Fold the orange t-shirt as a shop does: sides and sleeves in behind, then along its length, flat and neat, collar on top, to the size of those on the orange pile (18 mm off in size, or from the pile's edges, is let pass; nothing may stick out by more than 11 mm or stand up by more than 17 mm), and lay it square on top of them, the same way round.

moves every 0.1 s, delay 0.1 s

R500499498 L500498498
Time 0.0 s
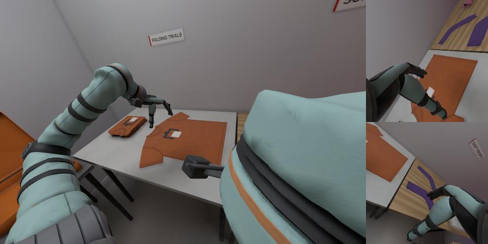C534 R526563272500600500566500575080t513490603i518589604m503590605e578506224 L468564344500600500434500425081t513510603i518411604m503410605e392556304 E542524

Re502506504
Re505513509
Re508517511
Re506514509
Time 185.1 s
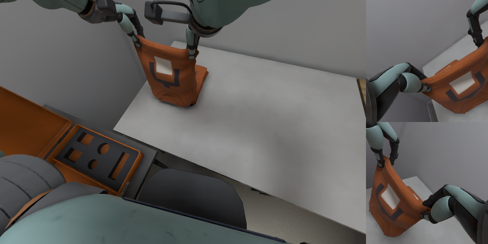C565 R502556320483598507514495599003t508530604i518543606m503548605e577499270 L467556331517599500473504404002t507458603i514445606m503441604e387508273 E512552

R507511512 L506511513499500501500
R507511512499500500500 L506510512
R507512512499500500500 L506511512499500501500
R506511512499500501500 L505511512
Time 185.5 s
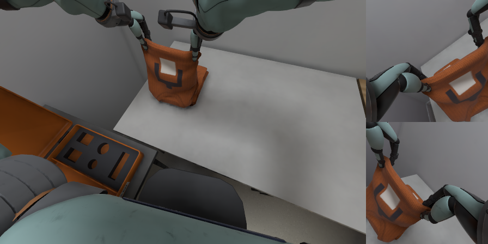C565 R505562326482598505514497599003t508530604i518543606m503548605e578504272 L469561337516599497473502404002t507458603i514445606m503441604e392508278 E512552

R506510512 L505510511
R506510511 L505509510499500500500e512499511
R505508508499500501500 L505507509
R505506506 L504505507
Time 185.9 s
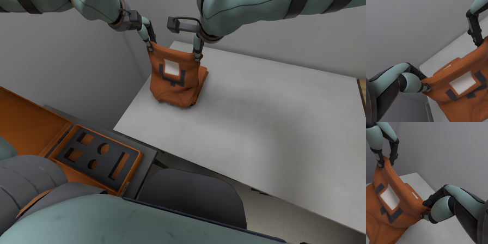C565 R507567331482598504514499599003t508530604i518543606m503548605e579509275 L471567343515599495473500404002t507458603i514445606m503441604e396508283 E512552

R503503504 L503503503500499501500
R502501501 L502501501
hold
L500499499
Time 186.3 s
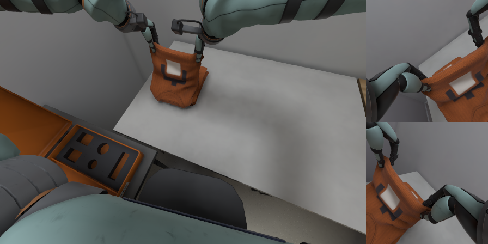C565 R508569334481598503514500599003t508530604i518543606m503548605e579511276 L472569345515599495473499404002t507458603i514445606m503441604e398508285 E512552

R501498499
L500498499
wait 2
R501500500 L501499500
R502501501 L502501501
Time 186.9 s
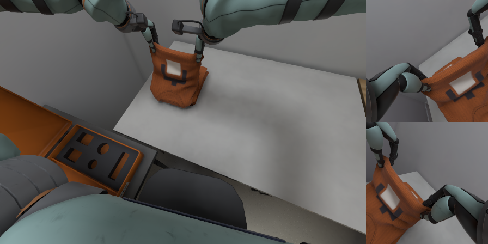C565 R508569334481598503514500599003t508530604i518543606m503548605e579511276 L472569345515599495473499404002t507458603i514445606m503441604e398508285 E512552

R504504504 L503504504
R505506507 L504506507
R505509509499500500500 L505509510
R507512512 L506511512499500500500
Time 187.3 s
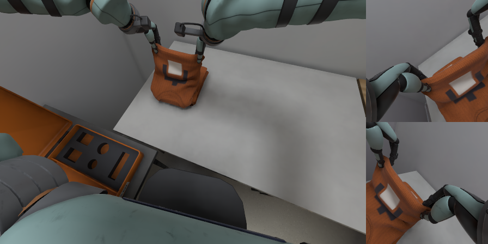C565 R509572337481598503514500599003t508530604i518543606m503548605e580513277 L474572348515599495473499404002t507458603i514445606m503441604e400509287 E512552

R507513513 L507512514
R508513514499500501500 L507513514499500501500
R508513514 L506513514
R507513513 L506512514
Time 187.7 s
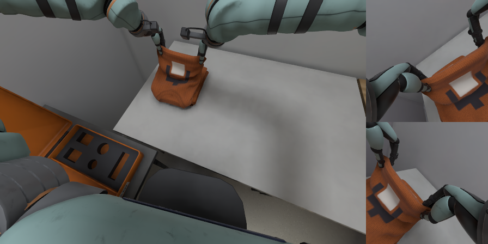C565 R512579343480598501514502599003t508530604i518543606m503548605e580519279 L476579355514599493473496404002t507458603i514445606m503441604e405512292 E512552

R507513513499500501500 L507513513499500500500
R508513514 L507513513
R508514514499500501500 L506513514499500501500
R507514514499500501500 L506513514499500501500
